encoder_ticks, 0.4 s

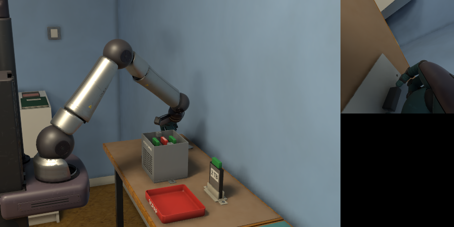R joints -17 42 2 85 52 46 -128, 564 286 871, 29 8 -95, -26 96 0, 33, tips 15 14 124, 15 80 125, 6 44 65, -10 41 57, -22 41 52. Torso joints 611. Camera -39 -1246 1493, 35 89 -29, 93 -36 1
1855,2526,2072,3020,2639,2576,592,33,15,14,124,15,80,125,6,44,65,-10,41,57,-22,41,52,611

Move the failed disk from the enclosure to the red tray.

1846,2493,2061,3017,2624,2594,634,36,15,11,124,15,82,125,6,44,73,-10,40,63,-21,40,57,611
